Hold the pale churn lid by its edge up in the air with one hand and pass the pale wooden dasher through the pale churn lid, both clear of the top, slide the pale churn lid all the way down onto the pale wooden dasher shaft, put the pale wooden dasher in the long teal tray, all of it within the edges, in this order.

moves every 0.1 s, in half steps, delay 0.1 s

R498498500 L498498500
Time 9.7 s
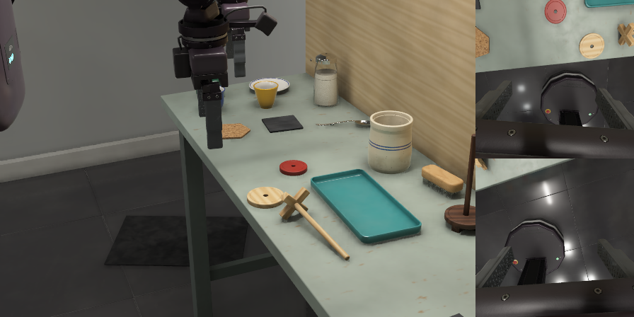C526 R491606486500600500516500401110e447520427 L498615586500600500516500401110e433526620

R496500500502496498500 L500502498496502498500
R492504501504490494487 L505510492490506495460
R488508503509482489500 L511522485483512493460
R482514503513476483500 L520534480477518492460e506546529
R478518502516472481500 L526542476475520490460e510556529
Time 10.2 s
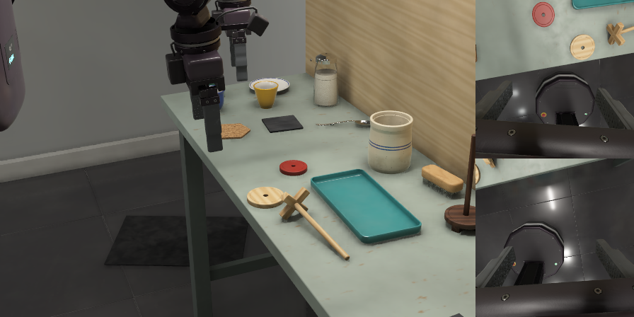C526 R488608487508599507528505404097e443524420 L501620583504599488507487401094e433531625

R478518502515470483500 L528544472473520488460
R478516504515470483500 L528544472471520488462
R474518504516470481500 L528544472471522490500
R474518504516470481500 L526544472473520490500
R474518504516470481500 L526544472473520488500
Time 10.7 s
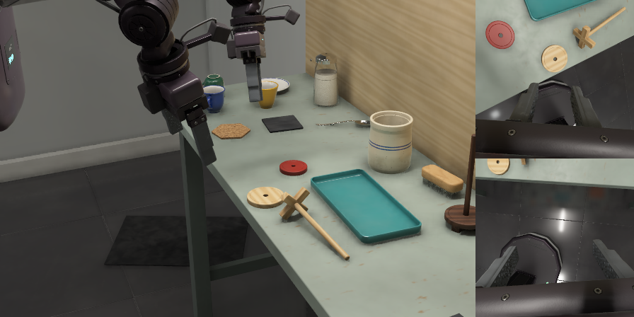C526 R482613488520595526556511418097e433537405 L509632575508592461485463408042e435545630

R474518502515470483500 L526542474471520488500
R474516504515472483500 L526542474471520488500
R480512504511478487500 L520532480479516490500
R488506503507488493500 L509518489488508495500
R492504501502494496500 L504508494492504497500
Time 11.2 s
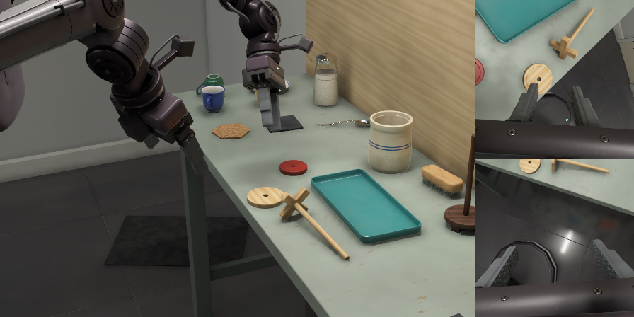C526 R477617489525588541574511434097e422556396 L515642569508581442468446422042e439556629

R492502501502494496500 L502506496494504498500
R494502502502494496500 L502504498496502498500
R494502500502496496500 L502506496496502498500
R492502499502496498500 L502506494496504498500
R494502500502496498500 L502506496496504498500
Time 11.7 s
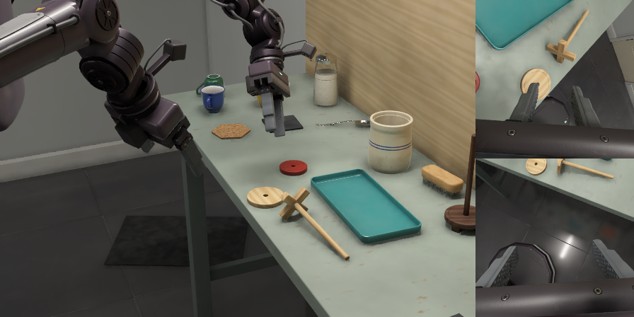C526 R476618489525586544577510437097e420561395 L517644568507578438465444425042e440558629

R497502488502498496500 L502506498494502498500
R498502480500502496500 L500506496494504498500
R495502492502500498500e496562504 L502504496496504498500e509506493
R489502513504492498500e515576513 L502506496496502498500e507506491
R486500523506484495500e518620528 L505512492492506497500
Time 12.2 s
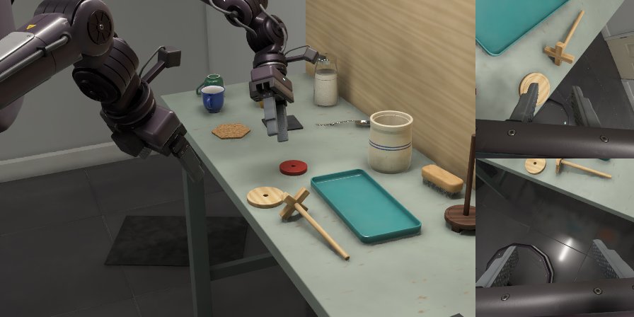C526 R475619487527584547579509439097e416576395 L518646567507575434461441429042e441561627

R482506521507478491500e505636539 L511518489486510495500
R483510509507480491500e481596531 L513524487484510495500
R482510501509482491500e460558519 L513522485483512493500
R478512502511478487500e444554519 L516528481479516492500
R476512502513474483500e436552523 L518532479477518490500
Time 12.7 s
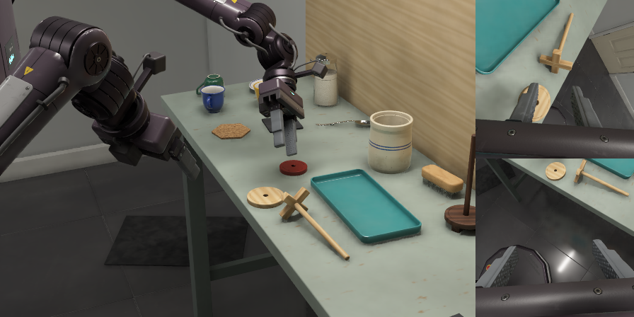C526 R471622490524577559590505457097e409602403 L522653563502563423450433444042e446571620

R480510502511478485500e446536518 L513526483479514490500
R484506501507486491500e465512507 L507514491484510495500
R490500501502492494500e484498499 L502504496
L498500500498500498500
hold
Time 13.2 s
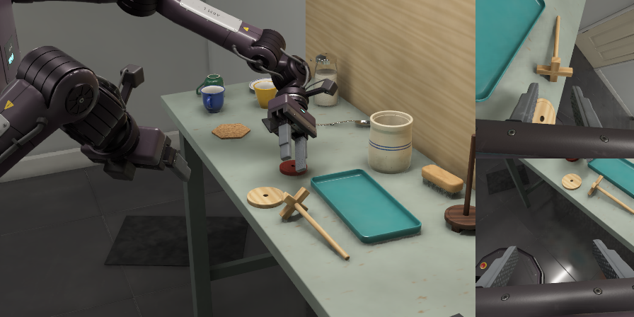C526 R468623490523571566595499468097e399607406 L525657560497554416443430457042e449580613

hold
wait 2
R496498502
Re507510507 L494496501
hold
hold
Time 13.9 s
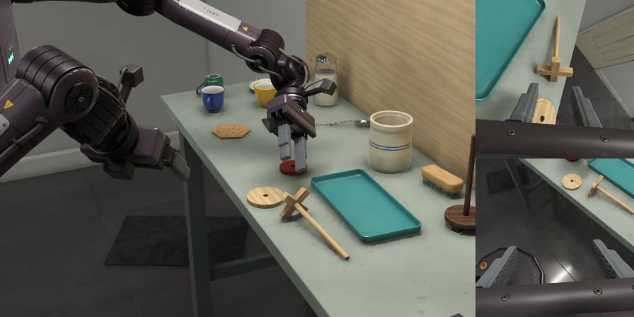C526 R468623490523571566595499468097e400609407 L524657560498554416443430457042e449579614

L498498500
hold
L499502494
L499506486500502500500
L500514472
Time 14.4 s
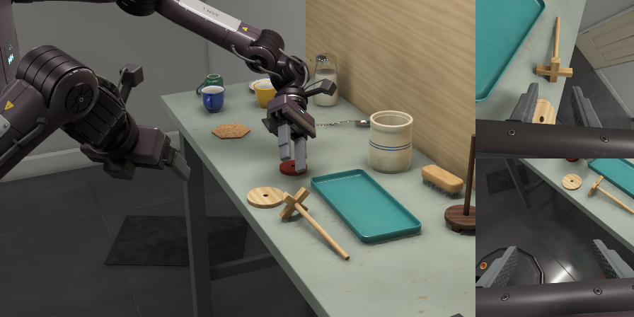C526 R468623490523571566595499468097e400608407 L525657558497554416443430457042e449580612

L504524456
L504528448
L502526452500500500500
L501518462
L500512474
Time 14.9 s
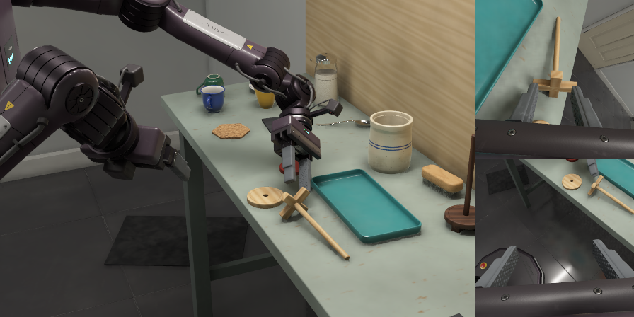C526 R468623490523571566595499468097e400608407 L526664547497554416443430458042e452585604

L499506486
L497504494
L496500498
L496498500
hold
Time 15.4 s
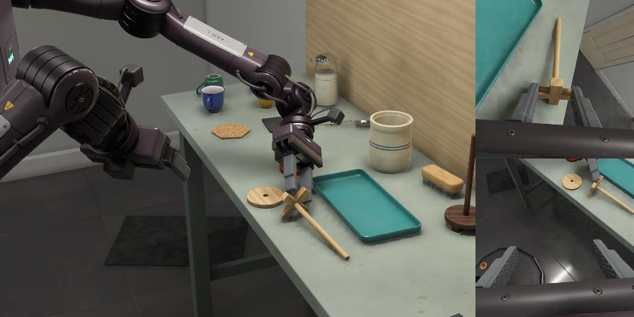C526 R468623490523571566595499468097e400608407 L526666544497554416443430457042e452588600

L498498502500500500460
L496498502500500500460
L496498500500500500460
hold
L496498502500500500468
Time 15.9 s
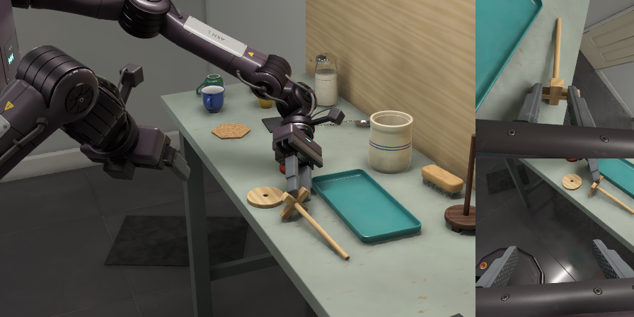C526 R468623490523571566595500468097e400608407 L526666544497554416443430457018e452588600

L496498502
hold
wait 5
R501504508e507488493 L496484502
R506510519e513476483 L496468502
R515516533e530456472 L497450508500500496500
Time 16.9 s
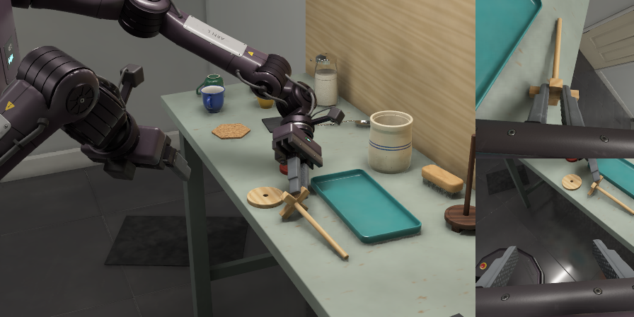C526 R468624490523571566595500468097e400608406 L526665544497554416443430457014e452587601

R524524544502500500500e548450474 L495442516499500490500
R530528551 L493452536500500480500
R530530553 L492470553500500470500
R532530553 L488478567501500464500
R532530555 L488482573501498462500
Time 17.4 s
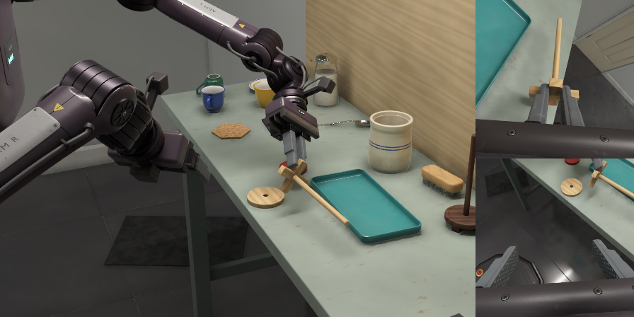C526 R476632503522571567595500468097e416600403 L525653553507554416431442456014e445576621

R532530555 L488482577501498462500
R532532555e550546548 L488480577501500464500e456486553
R530532555 L486482575501500464500e456488545
R530530553 L486482573499498464500e450494542
R532530553 L488480575499498464500
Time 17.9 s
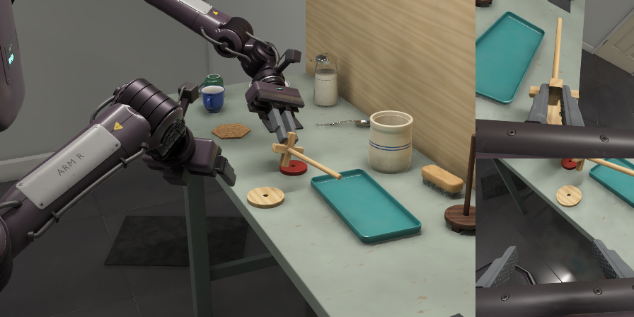C526 R486641519522571567595500469097e428612416 L522648573527549417416470455014e431572637

R532532553 L488480577501498462500
R532532553 L488480575501498462500
R532532551 L486480575501498464500
R532530551 L486480575501498464500
R530530551 L486478573501498462500
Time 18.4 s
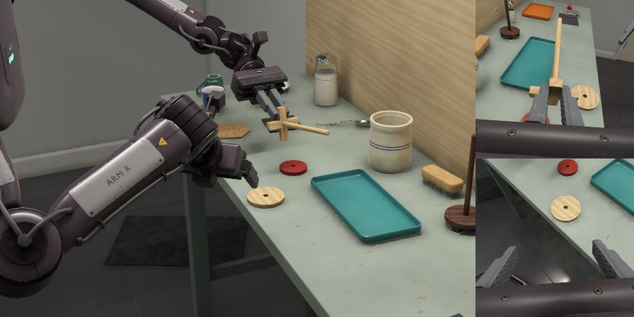C526 R495651533522571567595500469097e437620431 L519643595544537418412501453014e418574645

R530532551 L486478573501500462500
R532532551 L486478573501500464500
R530530549 L488480569501498464500
R528526544 L487480563501498464500
R519518532 L488484545500498470500
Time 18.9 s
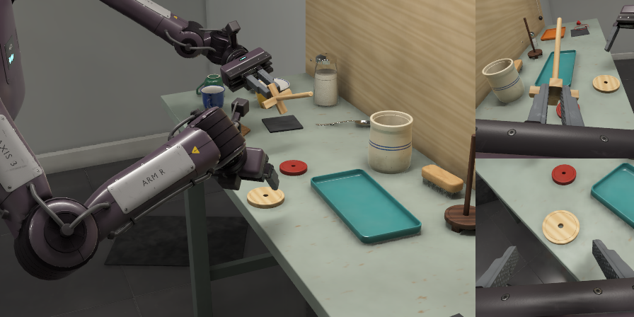C526 R503659547522571567595500469097e442623442 L517638614554522419417529452014e411579648

R511510517 L492488527500498480500
R506504504 L495492510499500490500
L498494500500500496500
hold
hold
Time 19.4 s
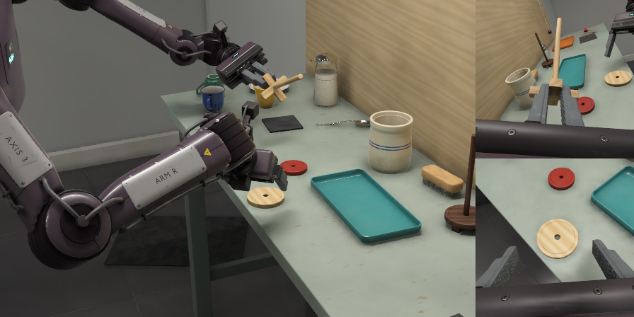C526 R507662552522571567595500469097e444623447 L515636622558513420424543452014e409584647

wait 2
L498498496
R498498496 L500498494
hold
L498496496
hold
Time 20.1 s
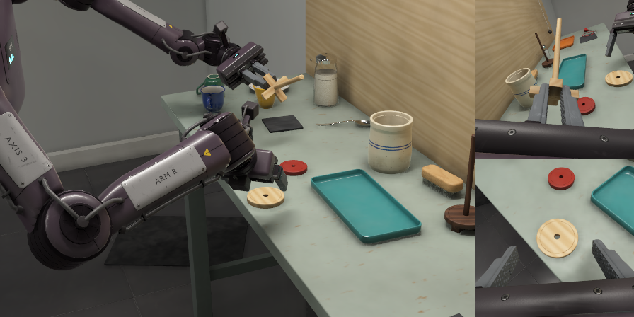C526 R507662552522571567595500468097e444623447 L516636621558513420424543452014e409584647

hold
R502504504
R505512510
R508524519
R512534527
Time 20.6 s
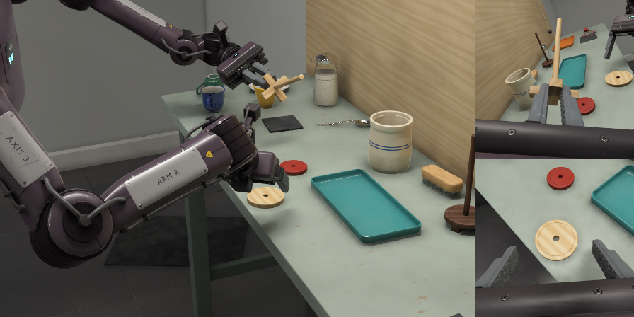C526 R508665554522571567595500468097e445623450 L516636621558513420424543452014e409584647

R511536531
R510532529
R506522521500500500500
R503514512
R500508506
